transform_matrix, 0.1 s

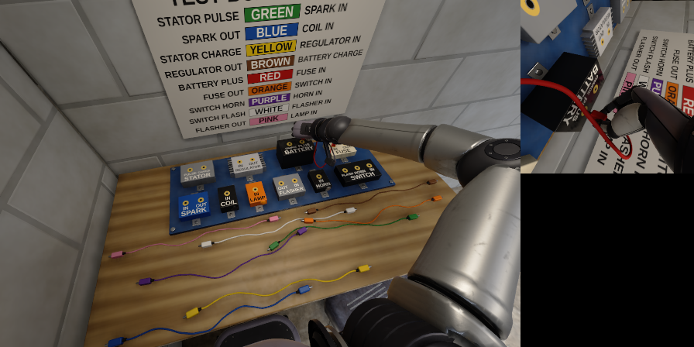R 628 -296 123, 61 -39 -70, 50 86 -4, 4, tips 14 26 104, 13 49 106, 6 37 55, -9 35 49. Base. Head -14 52. Camera 124 -22 612, 60 -15 -78, -25 -97 0
matrix: -0.616 0.505 0.605 0.628 0.328 0.862 -0.386 -0.296 -0.717 -0.039 -0.696 0.123; gripper: 0.004; thumb: 0.014 0.026 0.104; index: 0.013 0.049 0.106; middle: 0.006 0.037 0.055; ring: -0.009 0.035 0.049
base: 0.000 0.000 0.000
head: -0.248 0.899

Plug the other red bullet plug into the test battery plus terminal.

matrix: -0.615 0.505 0.606 0.628 0.326 0.862 -0.387 -0.297 -0.718 -0.040 -0.695 0.115; gripper: 0.000; thumb: 0.014 0.033 0.103; index: 0.014 0.042 0.104
